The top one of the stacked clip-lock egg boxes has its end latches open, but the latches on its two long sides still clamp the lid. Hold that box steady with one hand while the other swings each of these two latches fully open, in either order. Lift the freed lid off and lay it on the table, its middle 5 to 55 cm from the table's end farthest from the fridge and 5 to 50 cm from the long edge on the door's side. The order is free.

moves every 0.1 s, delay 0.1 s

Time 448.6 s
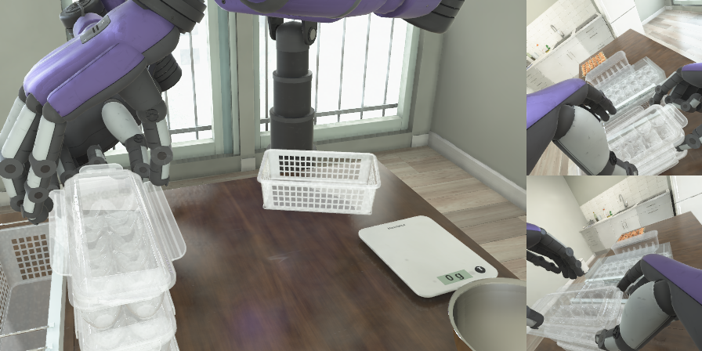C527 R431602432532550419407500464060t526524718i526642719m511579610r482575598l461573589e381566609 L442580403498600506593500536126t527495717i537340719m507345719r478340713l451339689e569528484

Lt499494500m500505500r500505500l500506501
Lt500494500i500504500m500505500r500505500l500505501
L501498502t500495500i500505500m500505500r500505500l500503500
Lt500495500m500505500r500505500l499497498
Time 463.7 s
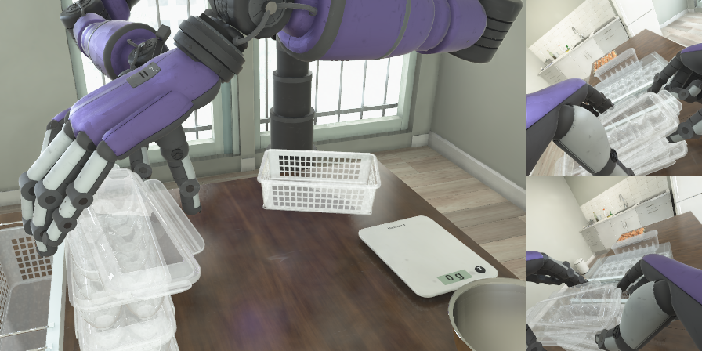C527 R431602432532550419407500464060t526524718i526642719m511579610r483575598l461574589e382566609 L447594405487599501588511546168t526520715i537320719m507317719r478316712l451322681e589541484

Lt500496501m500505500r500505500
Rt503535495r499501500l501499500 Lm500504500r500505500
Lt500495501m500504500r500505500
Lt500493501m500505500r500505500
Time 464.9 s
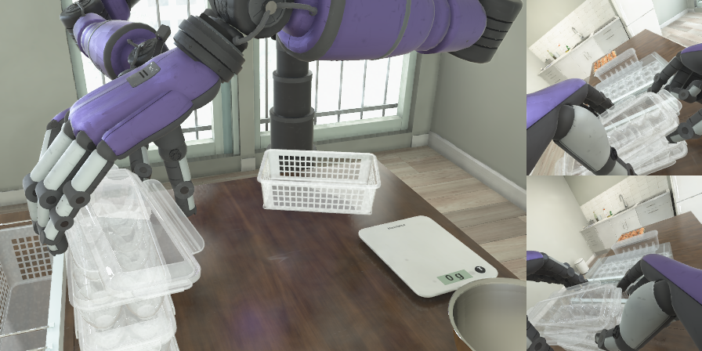C527 R432602432532550420407500464060t526524718i526642719m511579610r482576598l461573589e382566609 L447593405487599501588511546161t527513718i537320719m507332719r478328713l451318679e589541484

Lt500487503r500502501
Lr500503501l501501500
Lm500502500
Lt500488502r500501500
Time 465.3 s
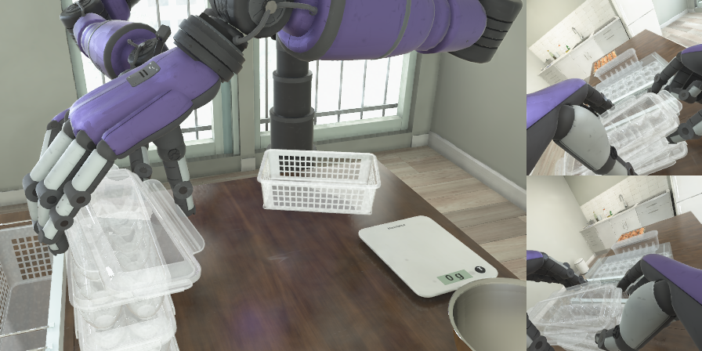C527 R432602432532550419407500464060t526524718i526642719m511579610r482576598l461573589e382566609 L447593405487599501588511546159t527512718i537322720m507333719r478330713l451318679e589541484

Ll500499499
hold
hold
L501496501
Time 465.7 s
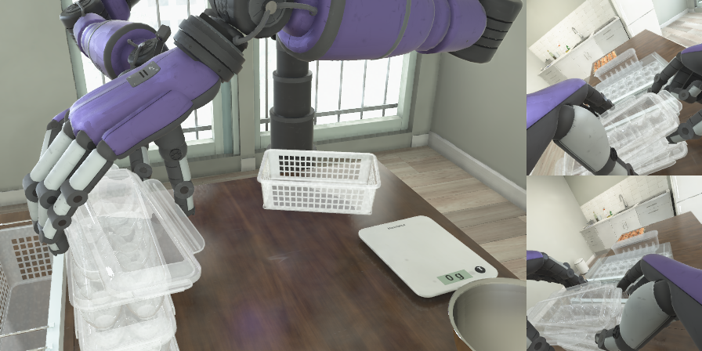C527 R432602432532550419407500464060t526524718i526642719m511579610r482576598l461573589e382566609 L447593405487599501588511546158t527511718i537322720m507333719r478330713l451317678e589541484

L501494501
L501491501
L501490502
L500488502e484495500
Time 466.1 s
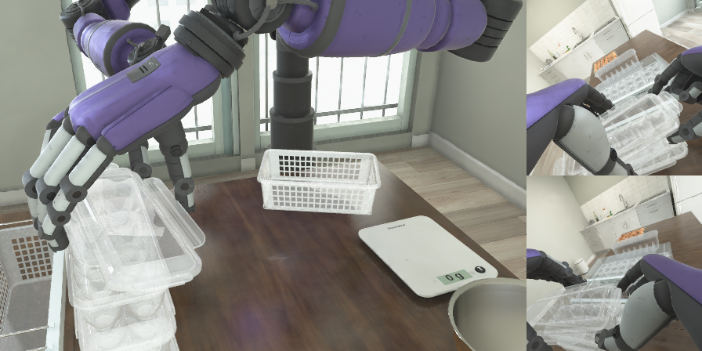C527 R431602432532550420407500464060t526524718i526642719m511579610r482576598l461573589e381566609 L447592405487599501588511546157t527512718i537323720m507333719r478330713l451317678e589541484

L500488501
L500487501
L501489502
L501492501
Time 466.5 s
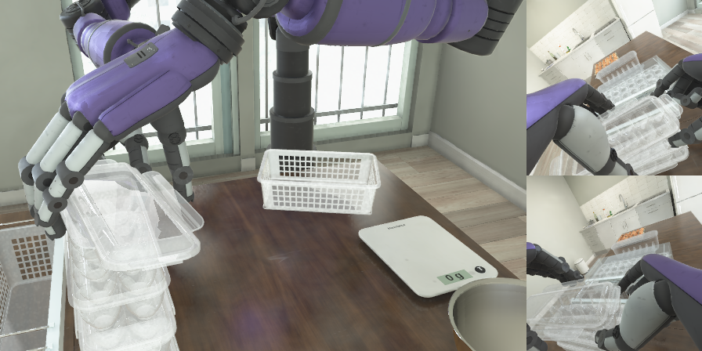C527 R431602432532550419407500464060t526524718i526642719m511579610r482576598l461573589e382566609 L447587405487599501588511546157t527511718i537323720m507333719r478330713l451317678e589538484

hold
hold
hold
Rt501518498i501482498 L507494496501500500500
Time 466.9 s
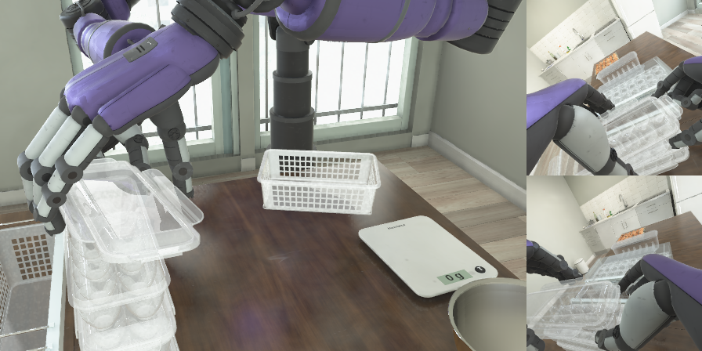C527 R431602432532550419407500464060t526524718i526642719m511579610r482576598l461573589e382566609 L447586405487599501588511546157t527511718i537323720m507333719r478330713l451317678e589537484

Rt501500500i500499500l500500501 L514489491502501500500
Rt500499500i500501500l500500501 L518486488503501500500
Rt500498500i500502500l501500500 L518489490503501499500
Rt500497500i500503500l501500500 L520491493503501499500
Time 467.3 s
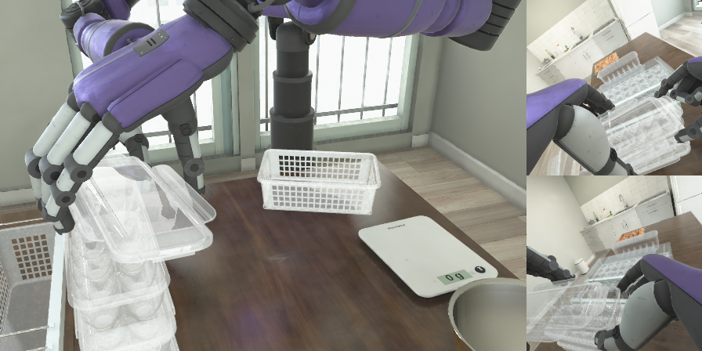C527 R432602432532550419407500464064t526521718i526644719m511579610r482576598l460573589e382566609 L453582401487599504589509545157t526511718i537323720m507333719r478330713l451317678e589536484

Rt500491500i500507500m500499505r500499503l501499503 L524493496502501499500
Rt500483500i500515500m500498512r500496510l502495505 L530495499502500499500
Rt500487500i500511500m500497513r500498506l501498505 L534498503502500499500e507500500
Rt500494500m499499512r501495507l502498509 L537501506502501499500e513501501
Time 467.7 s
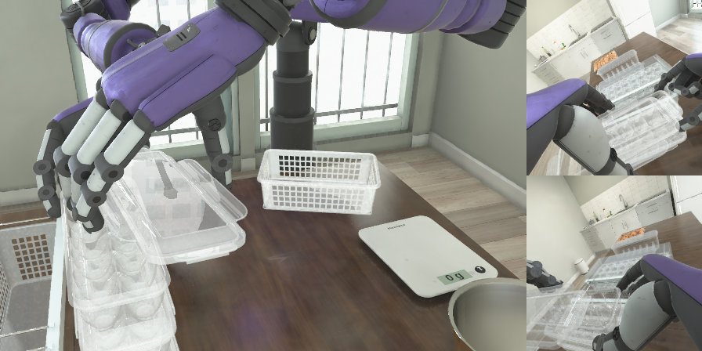C527 R432602432532550419407500464082t526508718i526656720m511577618r482573605l462570593e382566609 L464580400489599508589507544157t526511718i537324720m507333719r478330713l451317678e593535484

R500498503m499500508r501497506 L538503508502501499500
R498495509r500497506l501499507 L540502508503501499500
R495493516m500500503r500500504 L540502509i499502500
R492493519r500500503l500500503 L539502508503501499500
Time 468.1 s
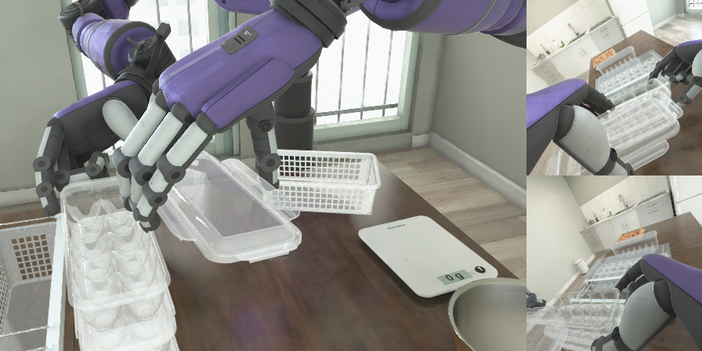C527 R431601434531550419407500464085t526506718i526658719m511576629r483569612l463569602e380566610 L480582403489599509590506543157t526511718i537324720m507333719r478330713l451317678e609536485

R494492519r500501503e487500509 L538505508504501499500
R493492521l501500501e485498510 L535509507504501499500
R492489523e483498512 L530514507t500489502i500497499m501503500r500501500
R490486527e481499514 L524519506503501498500
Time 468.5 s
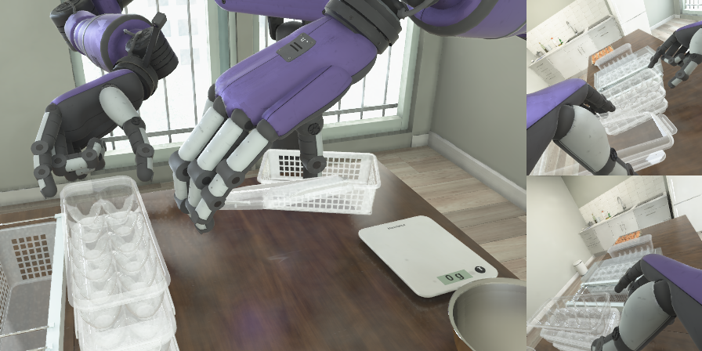C527 R427597442531550419407500464085t526506718i526658719m511576630r483570615l463569604e373566615 L495585406489599511590505543154t527510718i536327721m507333719r478331713l451317678e623538489

R490484529e479498516 L519525505
R490484530e478496517 L513532504
R489483530e479496517 L510536503
R489482530e479495518 L507537503
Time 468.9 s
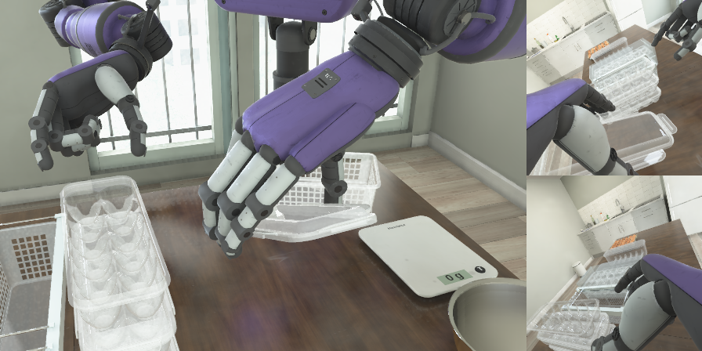C527 R422591455531550419406500465085t526506718i526658719m511576630r483570615l463569604e363565622 L502597408491599513591503542154t527509718i536326721m507333719r478331713l451317678e629542492

R489484528e481495517 L506538503
R494489517 L506539503
R499496506 L506539503
L506539502e490517501
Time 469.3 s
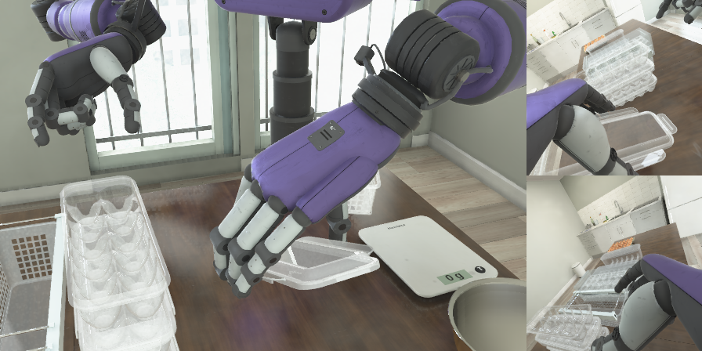C527 R419585464531550419407500464085t526506718i526658719m511576630r483570615l463569604e355563630 L505614409491599514591502542154t527509718i536326721m507332719r478331713l451317678e631547494

L507538502e489516500
L506536503e488517500
L506534503e487517500
L505527502
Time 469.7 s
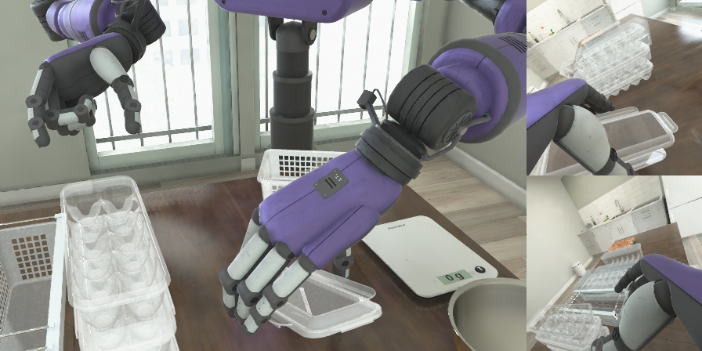C527 R419586464531550419407500464085t526506718i526658719m511576630r483570615l463569604e355563630 L507630410491599514591502542154t527509718i536326721m507332719r478331713l451317678e633553495

L503518502
L500511502
L499509502
L500508501
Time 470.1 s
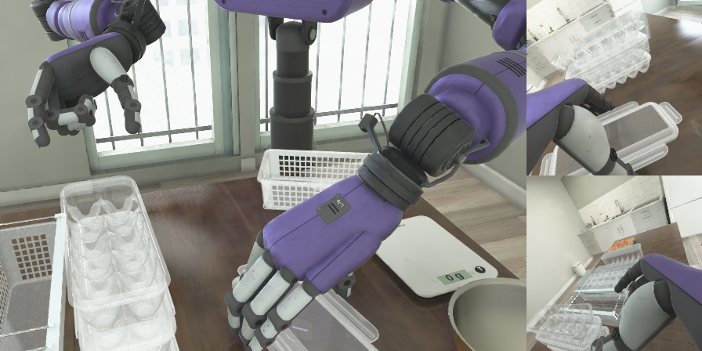C527 R419586464532550419407500464085t526506718i526658719m511576630r483570615l463569604e355563630 L508639410491599514591502542155t526510718i536325720m507332719r478331713l451317678e633556497

L501508501499500500500
hold
L501501502
hold
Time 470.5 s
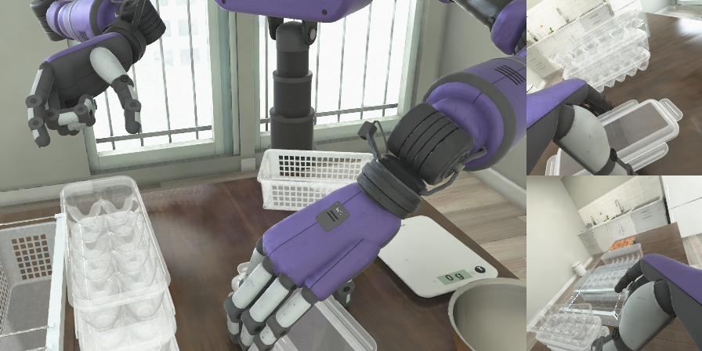C527 R419586464532550419407500464085t526506718i526658719m511576630r483570615l463569604e355563630 L508641410490599514591503542156t526510718i536324720m507332719r478331713l451317678e632558497

hold
Lt500495501m500502500
Lt499500500m500501500r500501500
Lt500501500i500498499m500498500r500498500l500498499
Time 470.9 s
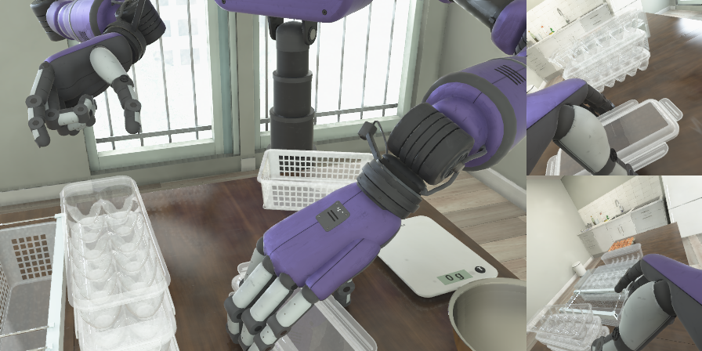C527 R419586464532550419407500464085t526506718i526658719m511576630r483570615l463569604e355563630 L508641410490599514591503542156t526511718i536325720m507332719r478331713l451317678e633558497

Lt500502500i500496499m500497500r500496500l500497498
Lt500501500i500492497m500495500r500495500l500496497
Lt500502500m500490500r500491500l500496498
Li501493498m500486500r500491500l500499500
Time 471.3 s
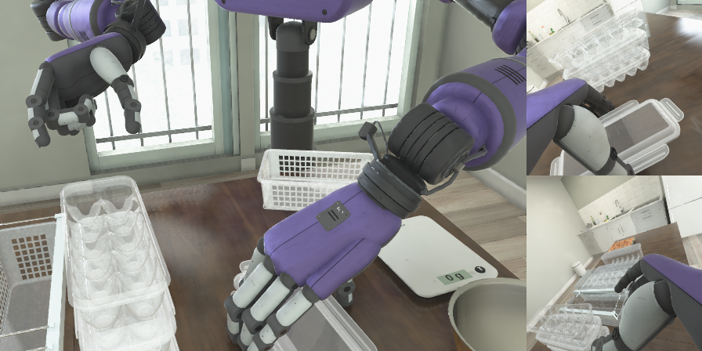C527 R419586464532550419407500464085t526506718i526658719m511576630r483570615l463569604e355563630 L508641410490599513591503542162t526515717i536324720m507329719r478326713l451313675e633558497

Li501493498m500487500l500503503
Li501495499m500490500l500506504
Ll500506504
Lt501508496i500492496m499490496r500492497l500497498
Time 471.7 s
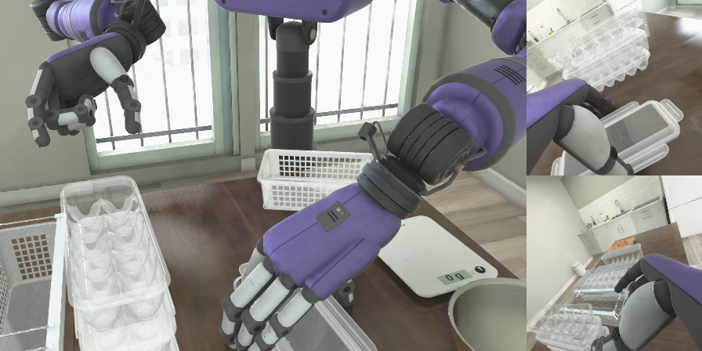C527 R419586464532550419407500464085t526506718i526658719m511576630r483570615l463569604e355563630 L508642410490599513591503542168t526517717i537320719m507314719r478318713l451316678e633558497

Lt500514494i500486493m499486493r500488494l500492494
Li500490494m500492494l500493495
Lt500505497m500501498
hold
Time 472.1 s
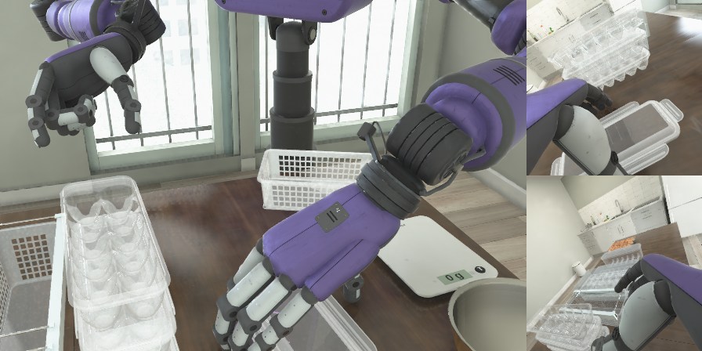C527 R419586464532550419407500464085t526506718i526658719m511576630r483570615l463569604e355563630 L508642410491599514591503542168t526529711i537308713m507303713r478307707l452314677e632558497

Lm500504501
L501494501
L501485501
L501476501
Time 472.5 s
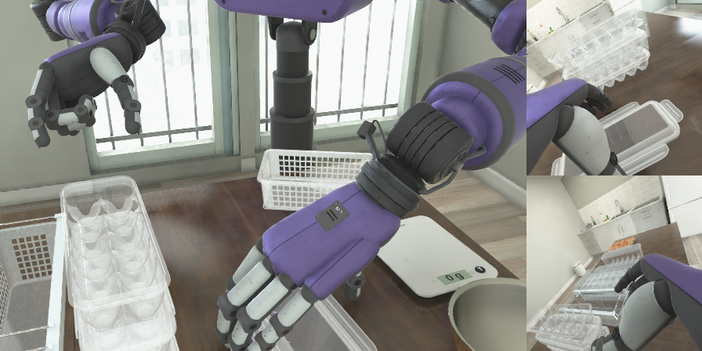C527 R419586464532550419407500464085t526506718i526658719m511576630r483570615l463569604e355563630 L508640410491599514591503542168t527528711i537308712m507307714r478306707l452314676e633558497

L501473502
L502471504
L505467507e495490495
L508463510e499486496
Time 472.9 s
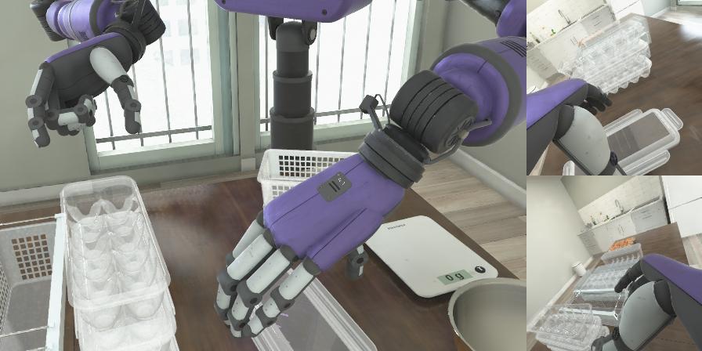C527 R419586464532550419407500464085t526506718i526658719m511576630r483570615l463569604e355563630 L508629411491599513591503542168t527528711i537308712m507307714r478306707l452314676e635554497

L509460512
L509459512
L509460512
L507469509
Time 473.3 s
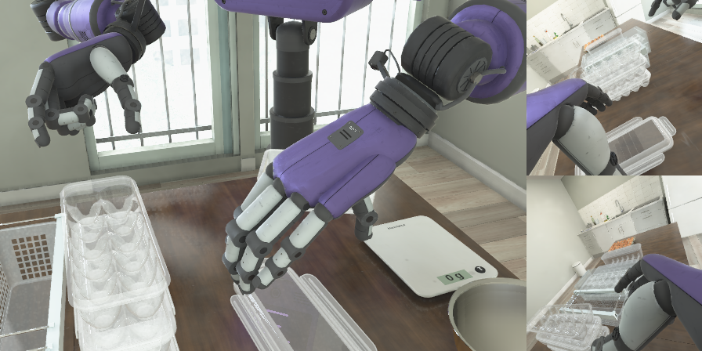C527 R419586464532550419407500464085t526506718i526658719m511576630r483570615l463569604e355563630 L512613416491599512590503542168t527528711i537308712m507307714r478306707l452314676e642546498

L504484505
L501497502
hold
hold
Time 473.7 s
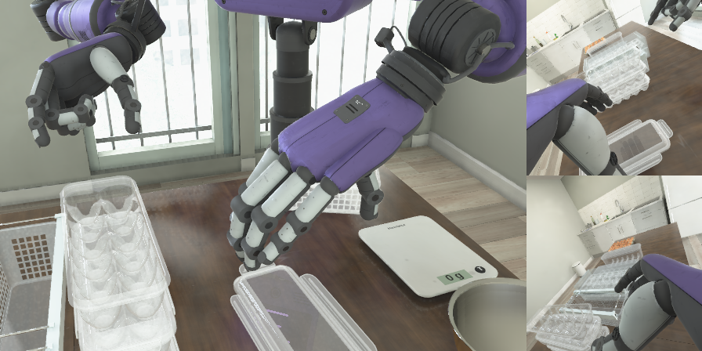C527 R419586464532550419407500464085t526506718i526658719m511576630r483570615l463569604e355563630 L513607417491599513591503542168t527528711i537308712m507307714r478306707l452314676e644544499

hold
hold
L501499501
L501499501
L501498501
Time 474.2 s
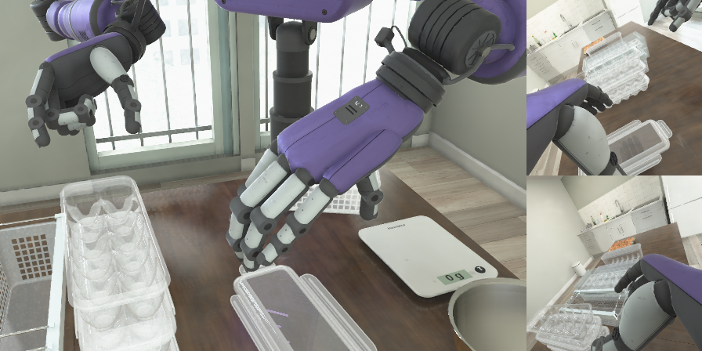C527 R419586464532550419407500464085t526506718i526658719m511576630r483570615l463569604e355563630 L513607417491599514591503542168t527528711i537308712m507307714r478306707l452314676e644544498

hold
hold
hold
hold
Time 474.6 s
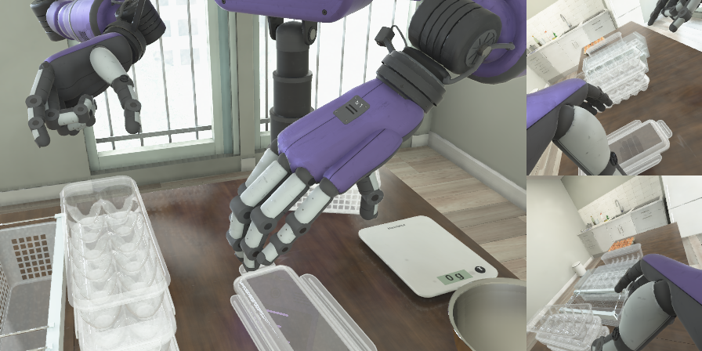C527 R419586464532550419407500464085t526506718i526658719m511576630r483570615l463569604e355563630 L513606417491599514591503542168t527528711i537308712m507307714r478306707l452314676e644544498

hold
hold
hold
hold
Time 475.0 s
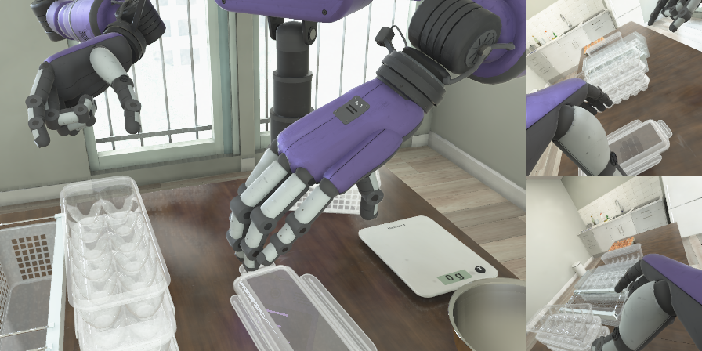C527 R419586464532550419407500464085t526506718i526658719m511576630r483570615l463569604e355563630 L513606417491599514591503542168t527528711i537308712m507307714r478306707l452314676e644544498

hold
hold
hold
hold
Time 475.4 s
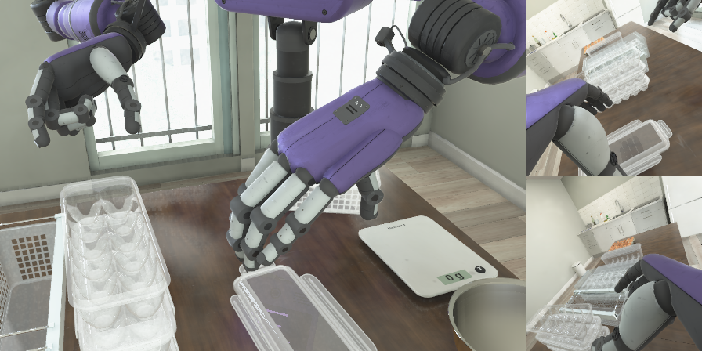C527 R419586464532550419407500464085t526506718i526658719m511576630r483570615l463569604e355563630 L513606417491599514591503542168t527528711i537308712m507307714r478306707l452314676e644544498

done
